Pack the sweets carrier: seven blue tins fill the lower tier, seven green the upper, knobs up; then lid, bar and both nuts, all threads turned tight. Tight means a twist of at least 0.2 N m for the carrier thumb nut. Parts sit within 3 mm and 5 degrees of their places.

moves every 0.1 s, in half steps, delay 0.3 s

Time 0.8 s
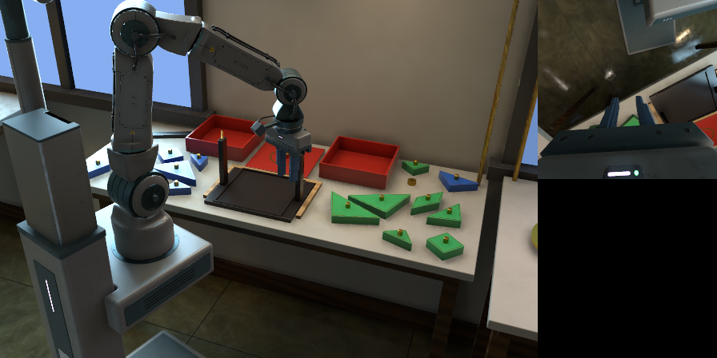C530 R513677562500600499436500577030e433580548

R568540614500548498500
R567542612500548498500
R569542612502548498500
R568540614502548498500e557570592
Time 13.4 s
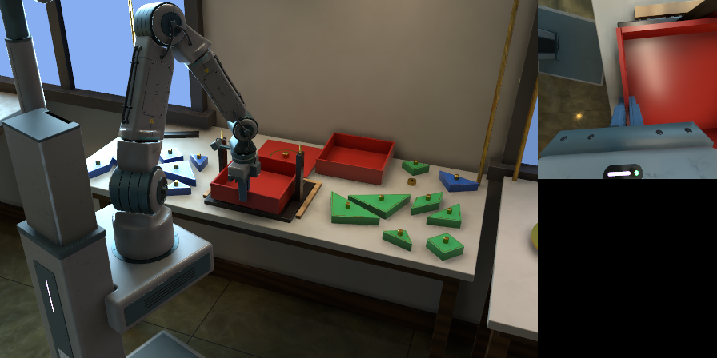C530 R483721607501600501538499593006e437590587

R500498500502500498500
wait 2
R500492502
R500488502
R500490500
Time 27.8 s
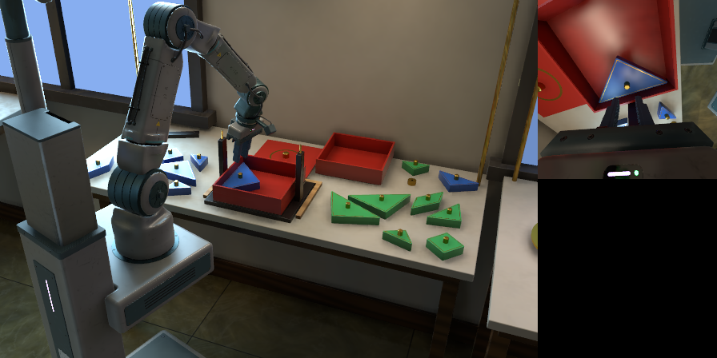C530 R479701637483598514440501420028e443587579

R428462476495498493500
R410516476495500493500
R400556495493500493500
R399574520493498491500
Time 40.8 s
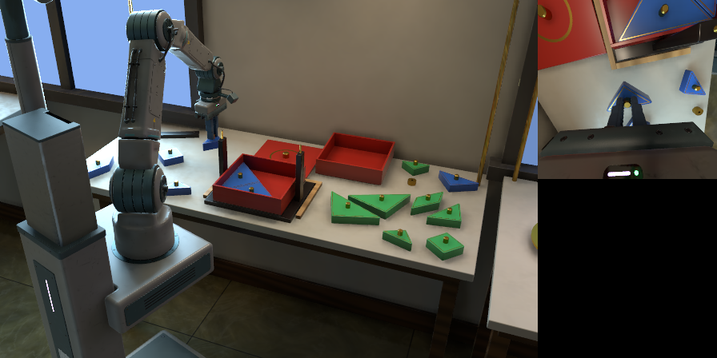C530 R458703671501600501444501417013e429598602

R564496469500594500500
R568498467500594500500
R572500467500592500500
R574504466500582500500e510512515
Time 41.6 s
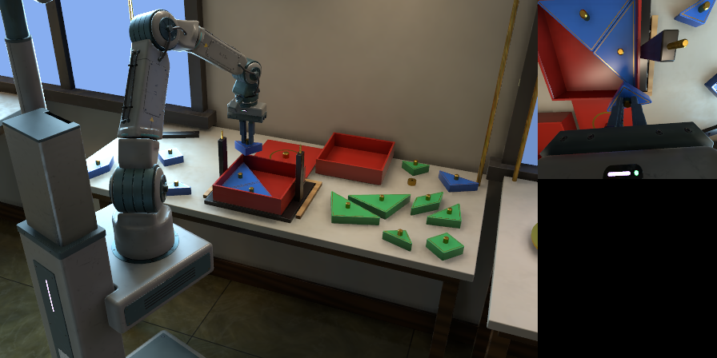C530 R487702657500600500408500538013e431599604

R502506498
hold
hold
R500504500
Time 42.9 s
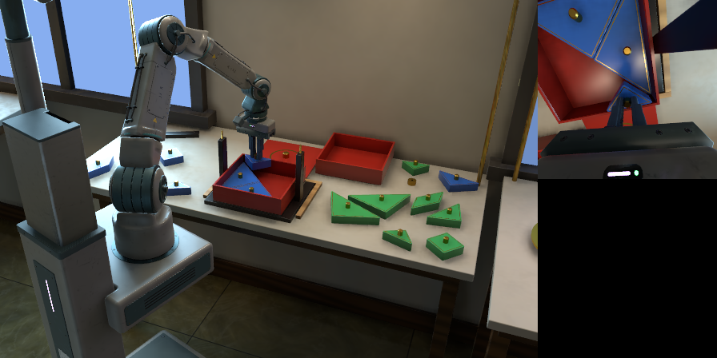C530 R492713654501600500413501550013e435604609

R500514502
R500510500
hold
hold
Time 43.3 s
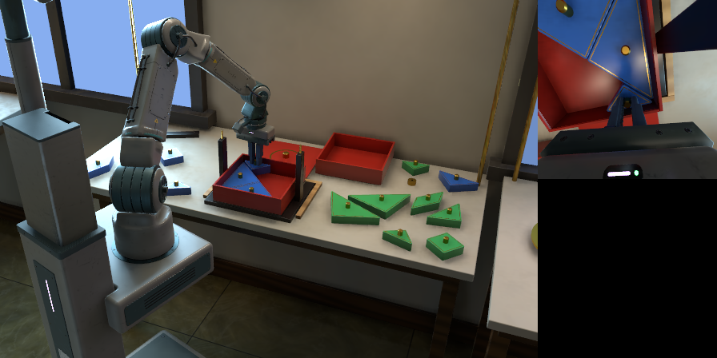C530 R491719655501600500413501550013e436606612

hold
R500502500500500500515
hold
hold
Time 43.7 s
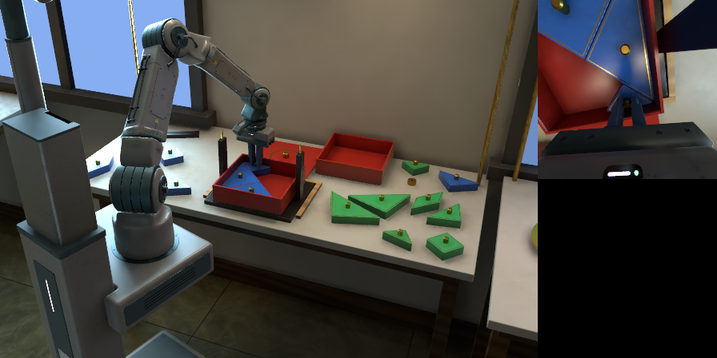C530 R491720655501600500413501550013e436607612

hold
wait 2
R500476500
R496450502
R485420506500504500500e471470471
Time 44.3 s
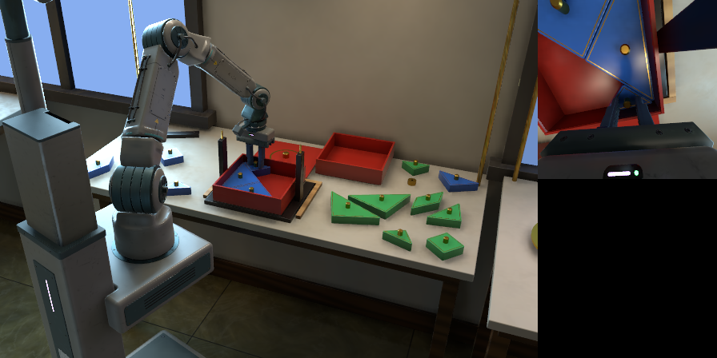C530 R491720655501600500413501550028e436607612

R472402513500510500500e462466464
R449408523500514500500e455468465
R426434530500514500500
R403470542498516500500
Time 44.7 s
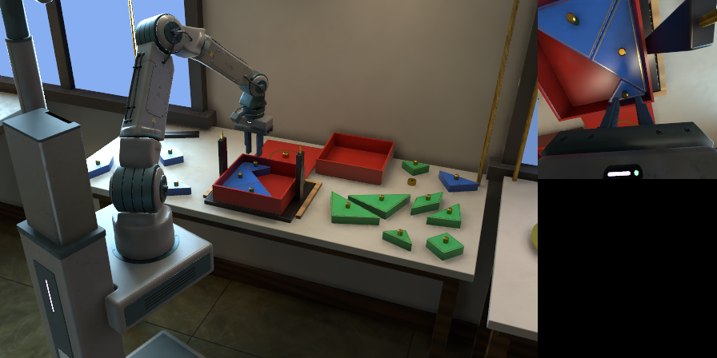C530 R489707656501600500415501552028e433603608

R388498549498520500500
R384520552500522500500
R384532550500522500500e440522520
R384536548500522502500e437528524
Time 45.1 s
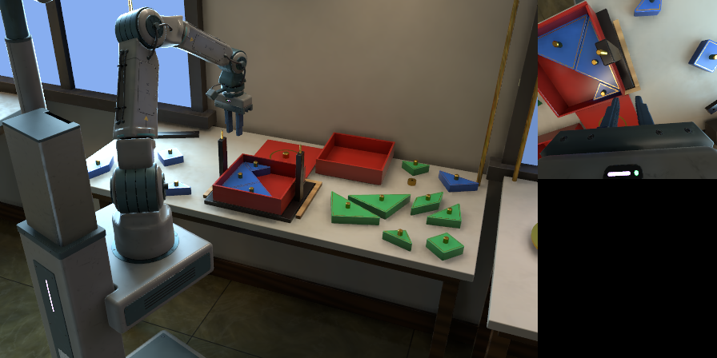C530 R472696664501600500421501562028e423598602

R384538550502522502500
R386540550502520500500
R390542547500516500500
R399542544500512500500
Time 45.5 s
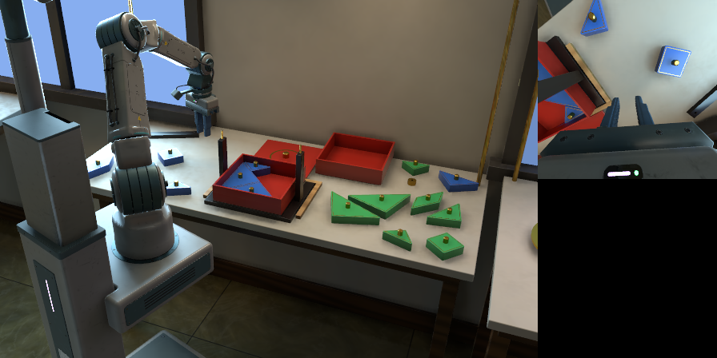C530 R447702675501600500433501574028e409602606

R416540535500510500500
R447536523e470532517
R477530510502502502500e483520512
R494516503e495508506
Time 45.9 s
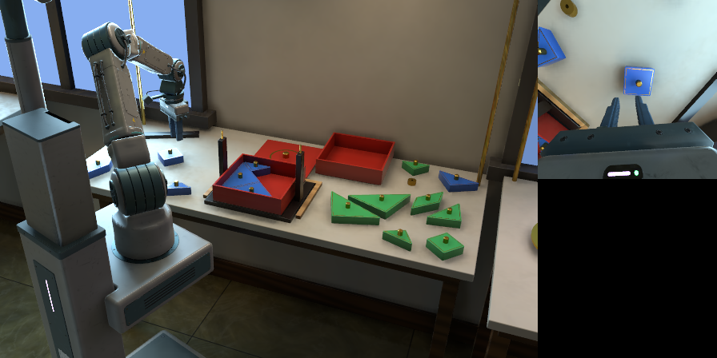C530 R424711685501600500442501581028e398610612

R500506500
hold
hold
R502512498
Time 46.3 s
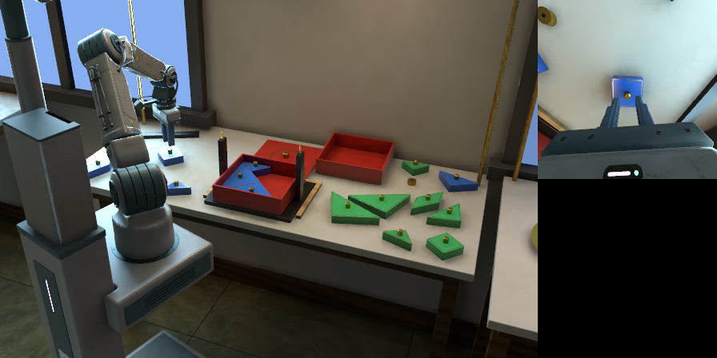C530 R419717688501600500444500583028e394615614

R502526498
R502534500
R500532500
R500524500
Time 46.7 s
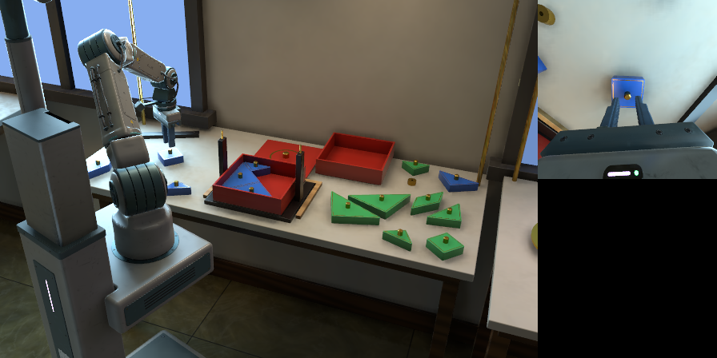C530 R419719687501600500444500583028e394615615

R502514500
R502506500
hold
hold
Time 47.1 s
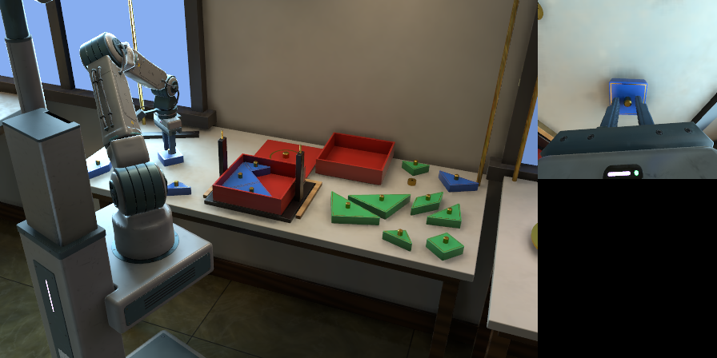C530 R419725687501600500444500583028e394618617

R498500500500500500472
hold
hold
hold
hold
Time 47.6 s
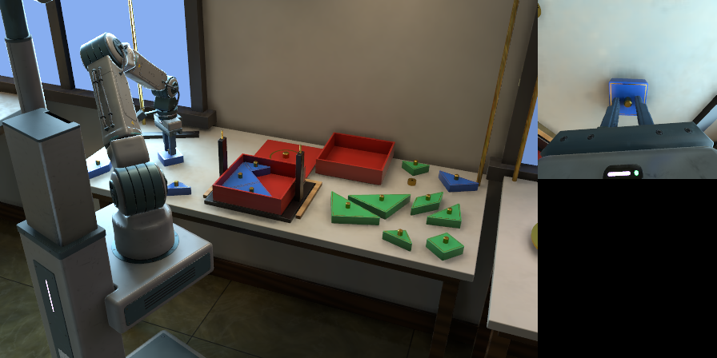C530 R419725687501600500444500583014e394618618

hold
R500478500
R504450500
R520418502
R542404502
R574418504498502500500
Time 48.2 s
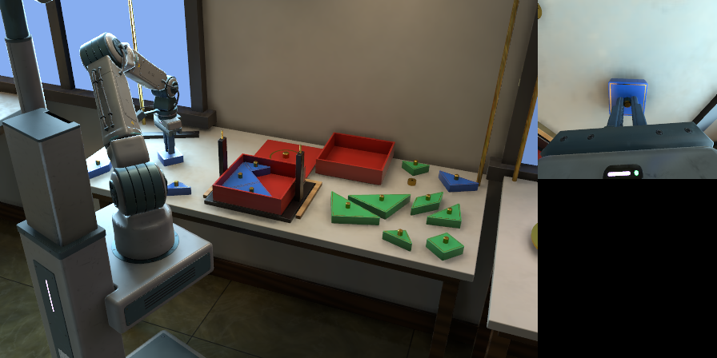C530 R419724688501600500444500583013e394618617

R602444505e544490507
R621472499500504500500
R624488487
R624494467500504500500
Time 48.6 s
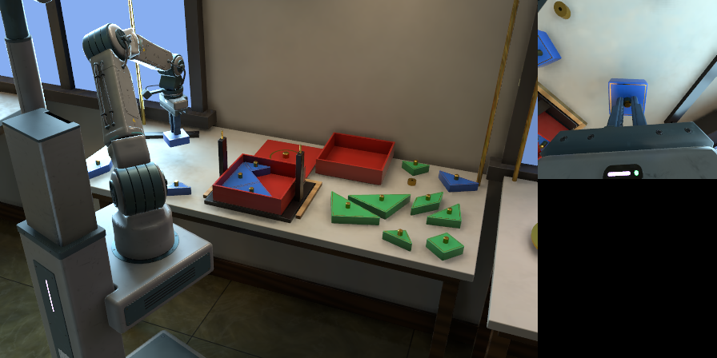C530 R428706688501600500444500583013e399611613

R618496448
R608496431500502500500e544478485
R603496422500504498500e539476478
R595496416e541474474
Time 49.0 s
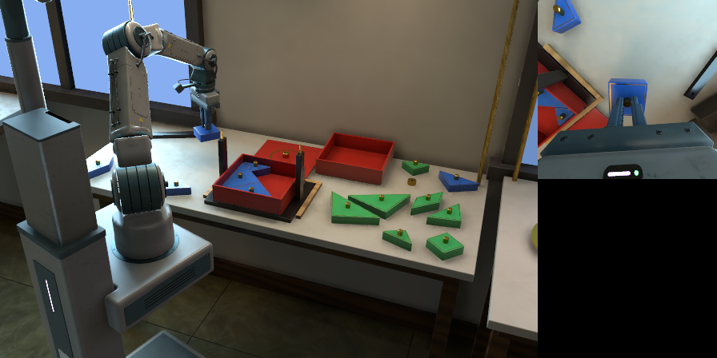C530 R454702685500600500446500584013e412609615

R592496409500502500500e541474472
R590498405500502500500
R586500409500504500500
R577504420
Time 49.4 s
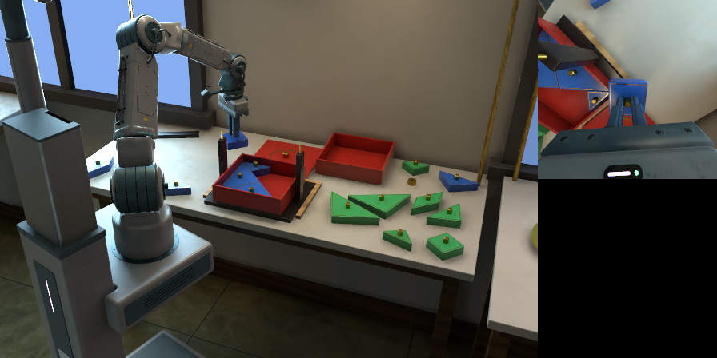C530 R477701668501600500448500585013e421604610

R563508432
R539516458
R518522482
R505516494
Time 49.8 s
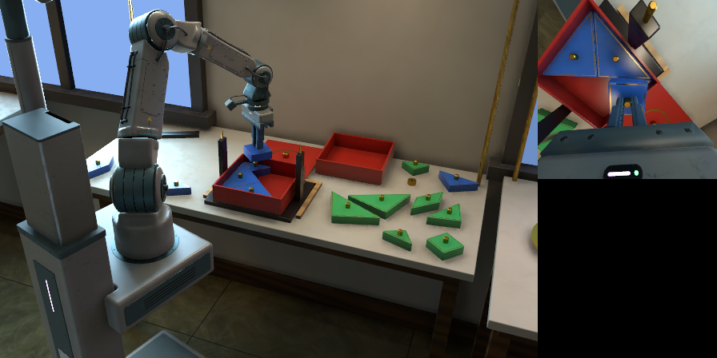C530 R495701648500600500450500586013e431600605

R500506498
hold
hold
R500504502
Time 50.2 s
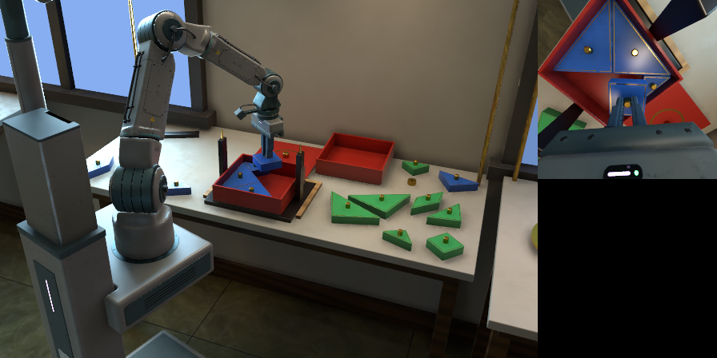C530 R500705642500600500450500586013e435600605

R500510500
R502522500
R500532500
R500532500
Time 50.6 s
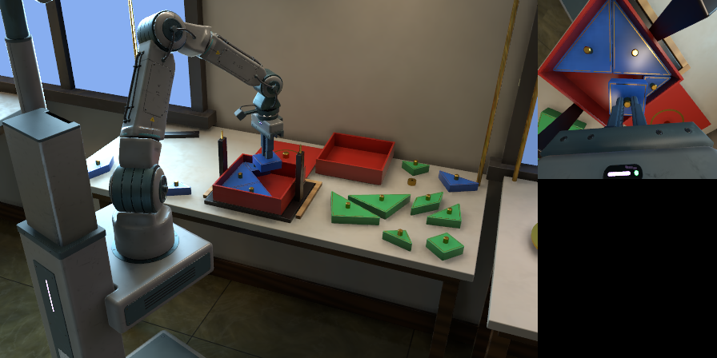C530 R500706642500600500450500586013e435600605

R500528500e500516518
R498526500e498516518
R496528502e503512512
R498524500
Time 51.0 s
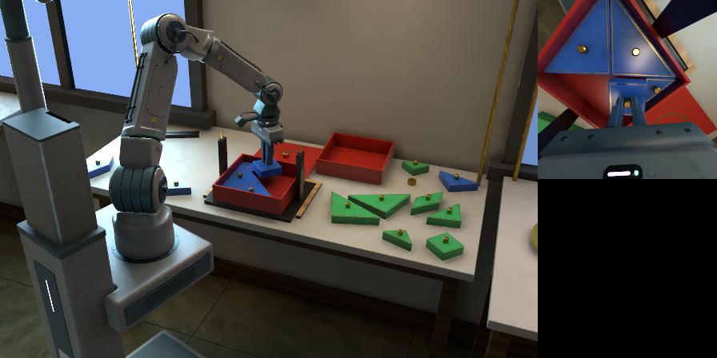C530 R500712642501600500450500586013e436602607

R498520500
R498514502
R500510500
hold
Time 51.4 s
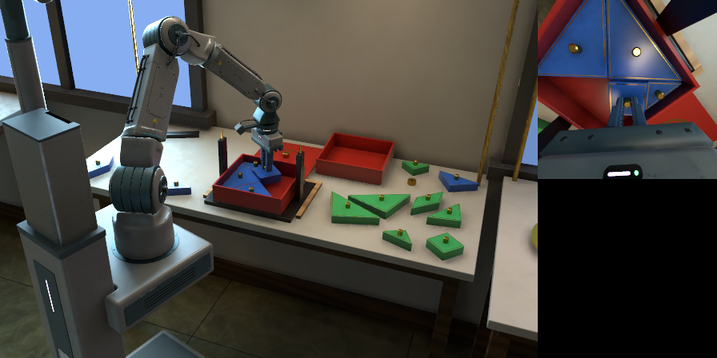C530 R500717642501600500450500586013e437605610

hold
hold
R500502500500500500515
hold
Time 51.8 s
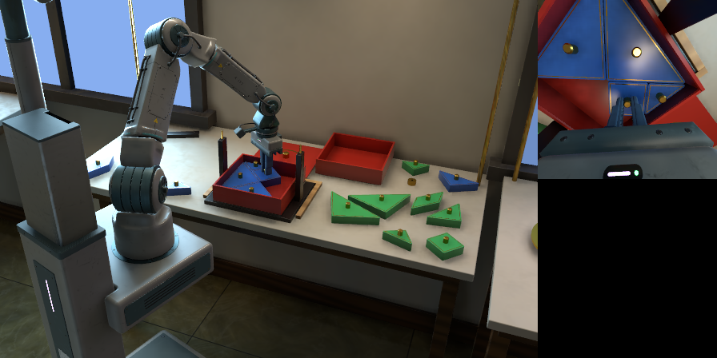C530 R500720642501600500450500586013e437606611

R500500500
hold
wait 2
R500476502
R496450504
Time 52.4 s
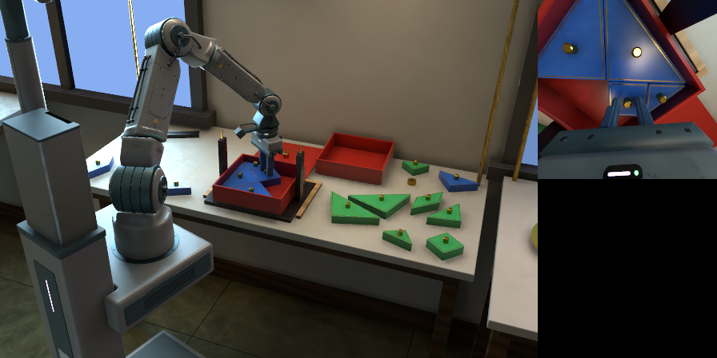C530 R500720642501600500450500586028e438606611

R478424514500504498500
R457412528500510498500
R429426545502514496500
R407454559502516496500e429486484
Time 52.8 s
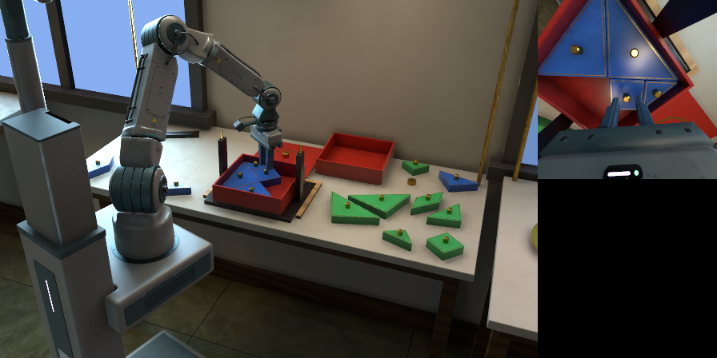C530 R499713643501600500450500587028e436604609

R395480565500518496500e426500500
R389496565500518496500e427508504
R383504556502520496500e426510500
R378508547503522494500
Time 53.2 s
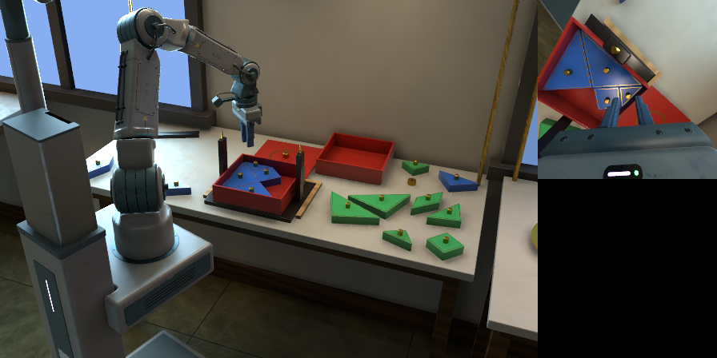C530 R482699654504600501460500591028e423598603

R376508535503524494500
R374508527503524494500
R374508517501524494500
R372508513501524494500e416520479
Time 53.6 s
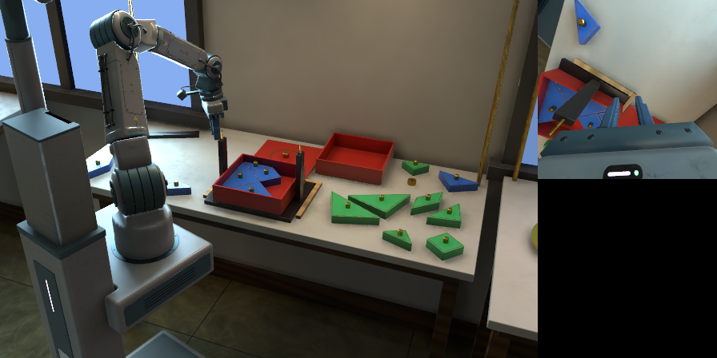C530 R457700666508600502475500597028e407600603

R371506506501524494500
R371506502501524494500
R371506498501524494500
R372508494501522494500
